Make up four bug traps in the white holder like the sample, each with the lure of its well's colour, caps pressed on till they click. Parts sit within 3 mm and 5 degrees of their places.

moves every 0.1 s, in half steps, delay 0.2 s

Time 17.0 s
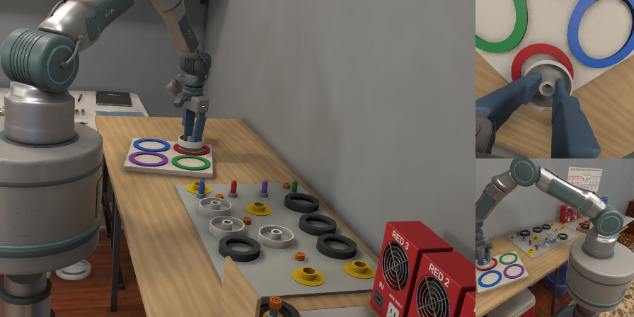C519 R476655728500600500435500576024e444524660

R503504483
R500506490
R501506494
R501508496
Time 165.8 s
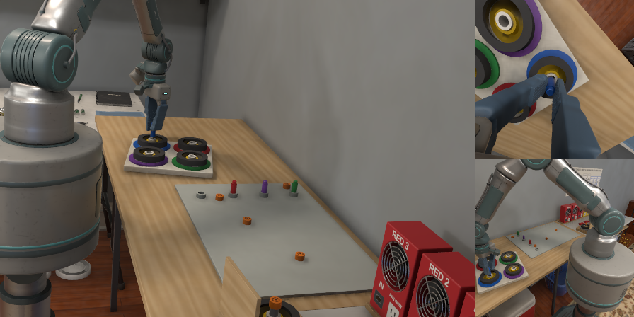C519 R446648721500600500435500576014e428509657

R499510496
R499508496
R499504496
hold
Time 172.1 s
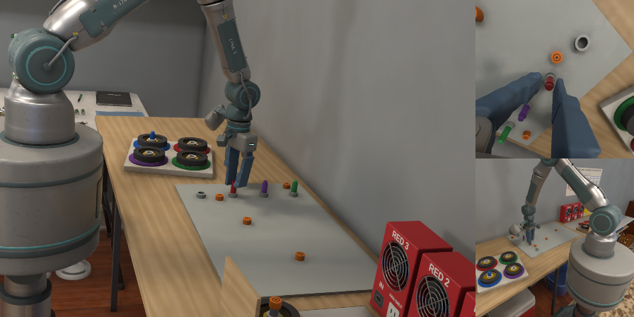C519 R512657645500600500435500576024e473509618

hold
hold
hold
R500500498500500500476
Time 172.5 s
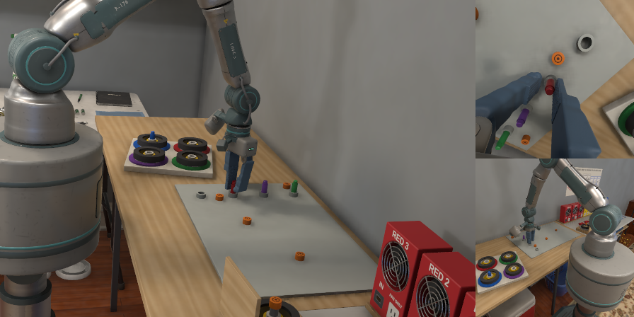C519 R512658645500600500435500576024e473510618

hold
hold
hold
hold
hold
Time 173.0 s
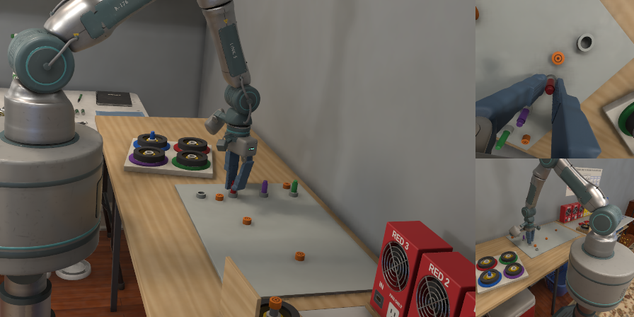C519 R512658645500600500435500576014e473510618

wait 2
R499484496
R499466496
R498452498
R495450505
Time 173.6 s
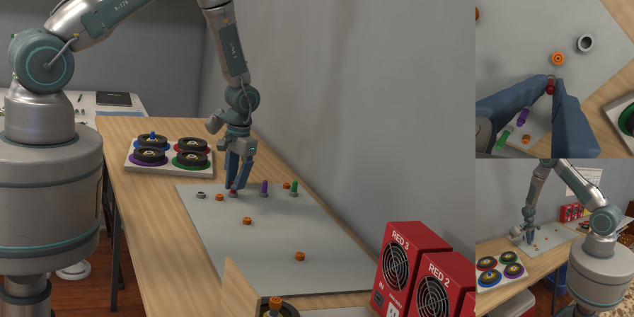C519 R513656645500600500435500576014e472508617

R484450532
R472456561
R461468588
R457484597
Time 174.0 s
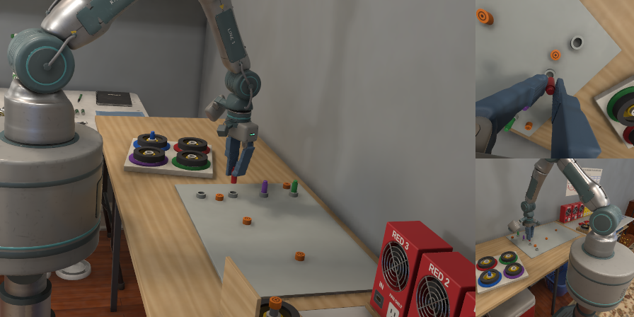C519 R510645651500600499436500576014e465501618

R455494599502498502500
R455500599
R455500599
R455500601
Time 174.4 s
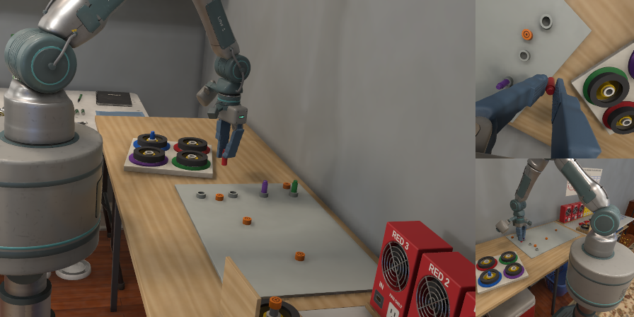C519 R501643671500600499435501576014e458502628

R455500601
R455502601
R455500599
R457500599
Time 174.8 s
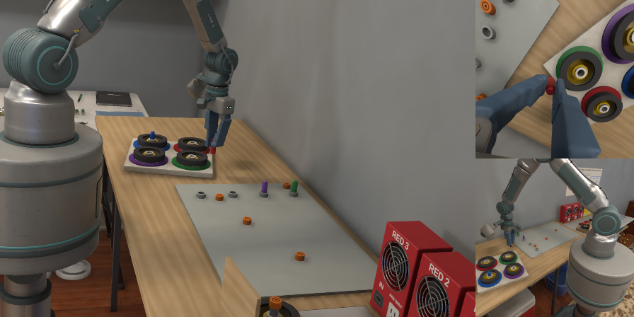C519 R493643689500600499435501576014e452505639

R457500599
R457504599
R459506590
R464508575
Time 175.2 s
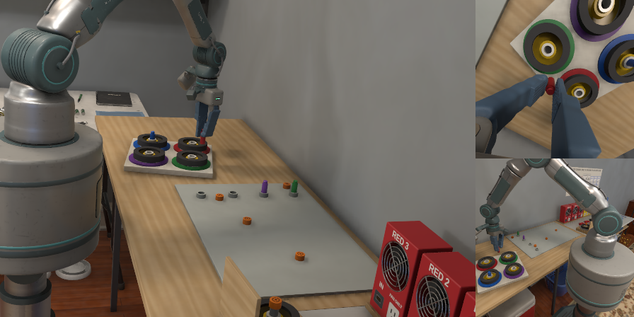C519 R485643710500600499435501576014e447511649

R477510546
R490512520
hold
hold
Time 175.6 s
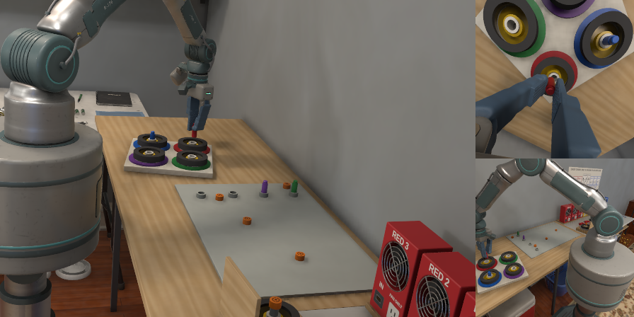C519 R478644724500600499435501576014e444516655

hold
hold
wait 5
R499508496
R497514496
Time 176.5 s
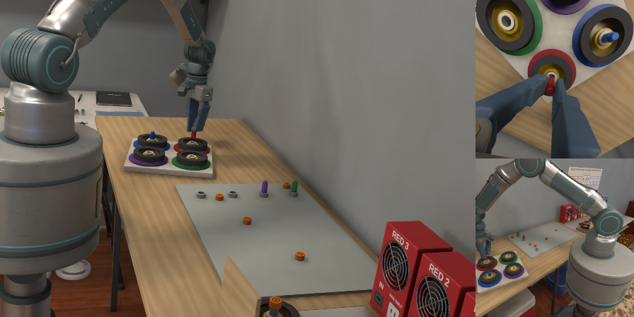C519 R478645724500600500435500576014e444517655

R497516496
R497514496
R499512496
R499510496
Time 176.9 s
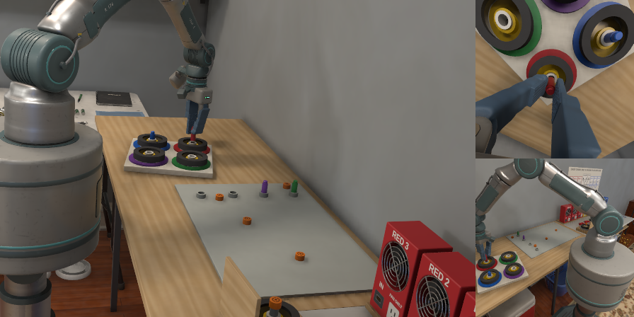C519 R478648724500600500435500576014e445518656

R499508496
R499508496
hold
hold
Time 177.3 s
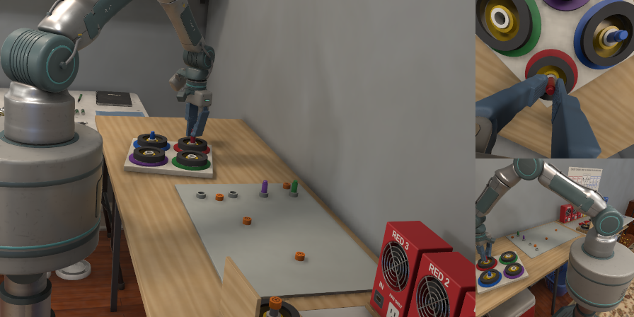C519 R478650724500600500435500576014e445519656

hold
R497508496
R499516496
R499520496
R499516496
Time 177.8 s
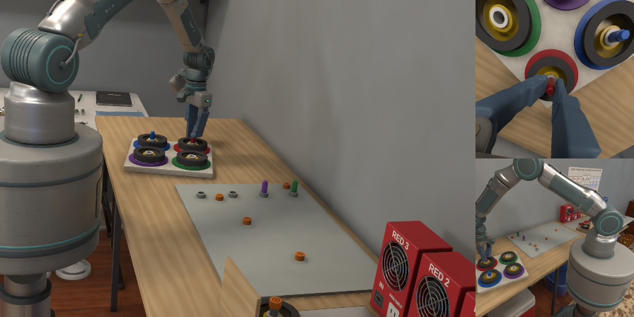C519 R478651724500600500435500576014e445520657

hold
R499504496
R499500496
hold
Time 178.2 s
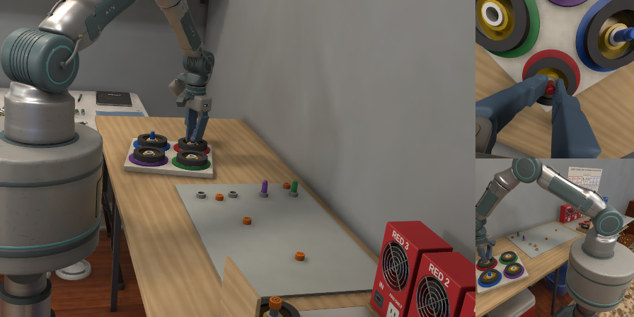C519 R478654724500600500435500576014e446522658

hold
R498500498500500500510
R496500501
hold
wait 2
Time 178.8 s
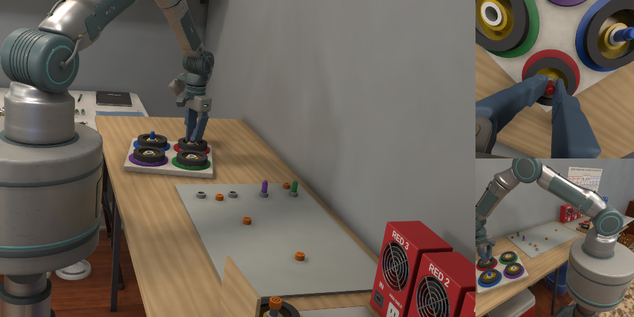C519 R478654724500600500435500576024e445522658

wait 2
R497476496
R499454496
R501438494
R505444485
